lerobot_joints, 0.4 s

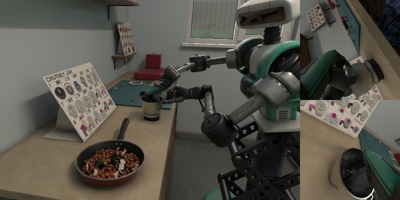R joints 85 28 -86 100 41 -96 93, 547 -72 861, -3 -7 -100, 91 -42 0, 18, tips 15 24 124, 15 69 125, 6 45 63, -10 42 56, -22 41 51. L joints 53 10 -83 109 -28 -81 -3, 482 -99 892, 86 40 -30, -42 91 0, 12, tips 15 -28 124, 15 -65 125, 7 -45 63, -10 -43 56, -22 -41 51. Torso joints 215. Base. Camera 394 934 1244, 15 -94 -32, -98 -17 3
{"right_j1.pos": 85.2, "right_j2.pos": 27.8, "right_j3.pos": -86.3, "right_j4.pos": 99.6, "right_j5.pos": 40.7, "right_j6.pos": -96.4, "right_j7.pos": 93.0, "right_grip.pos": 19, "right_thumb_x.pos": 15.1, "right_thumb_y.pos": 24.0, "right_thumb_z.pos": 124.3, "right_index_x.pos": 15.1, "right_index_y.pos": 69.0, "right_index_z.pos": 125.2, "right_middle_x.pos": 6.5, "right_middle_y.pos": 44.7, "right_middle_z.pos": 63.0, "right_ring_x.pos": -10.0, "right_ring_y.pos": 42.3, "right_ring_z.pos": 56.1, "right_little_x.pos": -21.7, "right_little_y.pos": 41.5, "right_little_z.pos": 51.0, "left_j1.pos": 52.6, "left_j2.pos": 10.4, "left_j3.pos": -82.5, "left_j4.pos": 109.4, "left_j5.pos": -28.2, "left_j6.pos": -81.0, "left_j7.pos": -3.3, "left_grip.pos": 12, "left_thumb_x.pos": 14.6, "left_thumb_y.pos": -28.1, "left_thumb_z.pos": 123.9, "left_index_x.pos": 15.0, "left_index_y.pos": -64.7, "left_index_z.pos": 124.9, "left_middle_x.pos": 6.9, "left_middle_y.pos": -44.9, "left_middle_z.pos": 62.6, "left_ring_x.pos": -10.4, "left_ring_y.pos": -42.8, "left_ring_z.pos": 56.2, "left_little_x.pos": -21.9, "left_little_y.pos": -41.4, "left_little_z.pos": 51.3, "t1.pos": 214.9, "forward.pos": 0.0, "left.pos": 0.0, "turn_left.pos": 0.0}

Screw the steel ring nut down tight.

{"right_j1.pos": 84.7, "right_j2.pos": 22.7, "right_j3.pos": -85.8, "right_j4.pos": 93.8, "right_j5.pos": 41.6, "right_j6.pos": -104.3, "right_j7.pos": 102.2, "right_grip.pos": 2, "right_thumb_x.pos": 16.8, "right_thumb_y.pos": 42.2, "right_thumb_z.pos": 119.3, "right_index_x.pos": 17.3, "right_index_y.pos": 51.7, "right_index_z.pos": 120.5, "right_middle_x.pos": 6.5, "right_middle_y.pos": 44.7, "right_middle_z.pos": 62.9, "right_ring_x.pos": -10.2, "right_ring_y.pos": 42.5, "right_ring_z.pos": 55.8, "right_little_x.pos": -21.3, "right_little_y.pos": 41.5, "right_little_z.pos": 51.0, "left_j1.pos": 52.5, "left_j2.pos": 10.5, "left_j3.pos": -82.5, "left_j4.pos": 109.2, "left_j5.pos": -28.3, "left_j6.pos": -80.9, "left_j7.pos": -3.2, "left_grip.pos": 0, "left_thumb_x.pos": 19.0, "left_thumb_y.pos": -64.0, "left_thumb_z.pos": 107.9, "left_index_x.pos": 21.7, "left_index_y.pos": -30.3, "left_index_z.pos": 108.5, "left_middle_x.pos": 6.9, "left_middle_y.pos": -44.4, "left_middle_z.pos": 62.9, "left_ring_x.pos": -10.6, "left_ring_y.pos": -43.1, "left_ring_z.pos": 56.1, "left_little_x.pos": -21.5, "left_little_y.pos": -41.4, "left_little_z.pos": 51.3, "t1.pos": 215.6, "forward.pos": 0.0, "left.pos": 0.0, "turn_left.pos": 0.0}
